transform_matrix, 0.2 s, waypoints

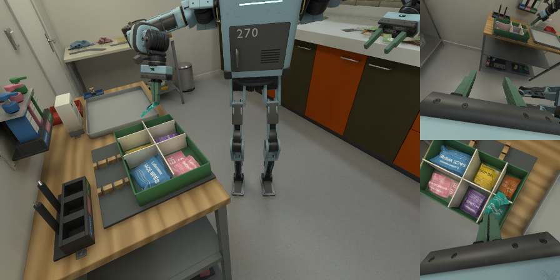R 450 -409 986, 39 -12 -91, -29 -96 0, 2. L 374 370 1107, 42 -70 -58, -86 -52 1, 59. Base. Camera 1217 -92 1352, -80 -13 -59, -10 99 -9
right matrix: 0.872 -0.292 0.394 0.450 -0.265 -0.957 -0.123 -0.409 0.413 0.003 -0.911 0.986; gripper: 0.002
left matrix: 0.309 -0.855 0.416 0.374 -0.487 -0.518 -0.703 0.370 0.817 0.014 -0.577 1.107; gripper: 0.059
base: 0.000 0.000 0.000

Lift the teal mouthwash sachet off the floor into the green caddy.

right matrix: 0.871 -0.292 0.394 0.450 -0.265 -0.956 -0.123 -0.409 0.413 0.003 -0.911 0.986; gripper: 0.001
left matrix: 0.308 -0.855 0.417 0.374 -0.487 -0.518 -0.703 0.369 0.817 0.014 -0.576 1.107
